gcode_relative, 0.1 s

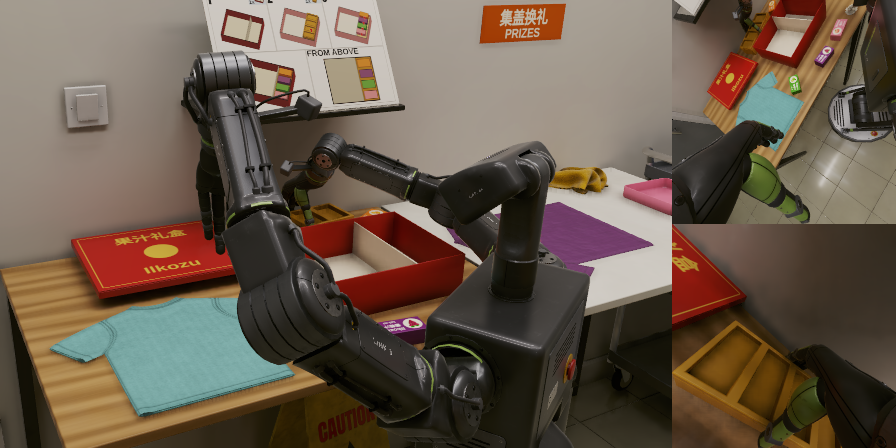R 657 -409 53, -1 0 -100, 92 -39 -1, 96, tips 15 -14 122, 21 108 123, 4 106 124, -12 107 121, -28 105 102. L 306 290 325, -24 33 -91, -52 75 41, 96, tips 15 12 123, 21 -106 124, 4 -106 125, -13 -107 122, -28 -104 102. Base. Camera -246 1032 731, 45 -81 -37, -87 -50 4

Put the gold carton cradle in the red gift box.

T1 G91 G1 X0.0 Y0.0 Z0.0 A0.0 B0.0 C0.0 S87.1
T1 M100 (thumb) 0.0 -2.2 0.1
T1 M100 (index) 0.1 9.4 -2.9
T1 M100 (middle) -0.1 -1.5 0.0
T1 M100 (ring) 0.0 -1.5 -0.4
T1 M100 (little) 0.9 -2.1 0.9
